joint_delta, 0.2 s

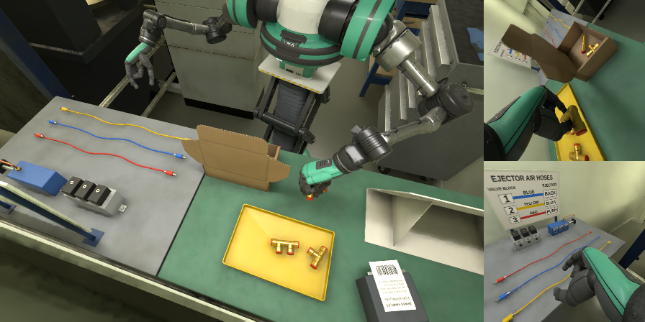R joints -17 41 40 127 53 -74 52, 419 -421 199, 37 44 -82, 77 -64 0, 25, tips 15 19 125, 15 74 126, 6 43 74, -10 41 66, -21 39 59. L joints 24 66 -19 113 82 -67 -50, 465 281 144, 28 16 -95, -32 95 7, 7, tips 16 -32 124, 15 -62 125, 7 -45 63, -10 -43 56, -22 -42 51. Torso joints 344. Base. Camera 817 303 783, -44 -33 -84, -55 83 -3

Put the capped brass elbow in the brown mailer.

R500500500500500500500499t500500500i500500500m500501499r500500499l499501499 L465561529584557469506493t503469486i506531485m500500500r500500500l500500500 B500500500
